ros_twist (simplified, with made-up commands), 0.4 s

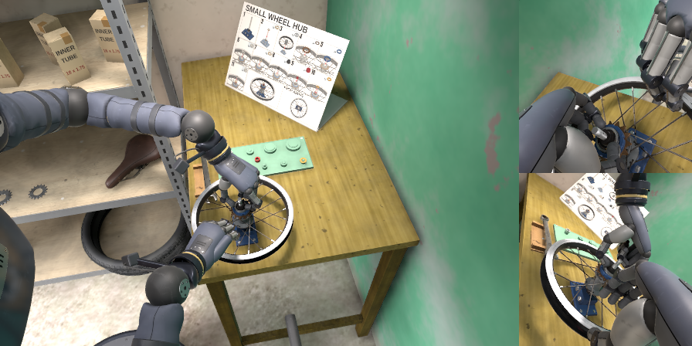R 404 165 115, 18 29 -94, 50 80 34, 40, tips 15 20 124, 21 75 125, 4 74 126, -12 75 122, -27 77 109. L 476 262 107, -7 -13 -99, -81 59 -2, 12, tips 24 -27 108, 17 -66 108, 7 -44 66, -10 -41 58, -22 -41 53. Base. Camera 475 -289 897, 6 63 -77, 98 -17 -6

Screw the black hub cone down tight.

right_twist: {linear: {x: 0.000, y: 0.000, z: 0.000}, angular: {x: 0.00, y: 0.00, z: 0.00}}
right_gripper: {position: 0.040}
right_thumb: {thumb_x: 0.000, thumb_y: 0.000, thumb_z: 0.000}
right_index: {index_x: 0.000, index_y: 0.000, index_z: 0.000}
right_middle: {middle_x: 0.000, middle_y: 0.000, middle_z: 0.000}
right_ring: {ring_x: 0.000, ring_y: 0.000, ring_z: 0.000}
right_little: {little_x: 0.000, little_y: 0.000, little_z: 0.000}
left_twist: {linear: {x: 0.000, y: 0.001, z: 0.002}, angular: {x: -0.01, y: 0.00, z: 0.58}}
left_gripper: {position: 0.012}
left_thumb: {thumb_x: -0.009, thumb_y: 0.000, thumb_z: -0.003}
left_index: {index_x: 0.001, index_y: 0.002, index_z: -0.003}
left_middle: {middle_x: 0.000, middle_y: 0.001, middle_z: 0.010}
left_ring: {ring_x: 0.000, ring_y: -0.006, ring_z: 0.010}
left_little: {little_x: 0.001, little_y: 0.004, little_z: 0.004}
cmd_vel: {linear: {x: 0.000, y: 0.000}, angular: {z: 0.000}}
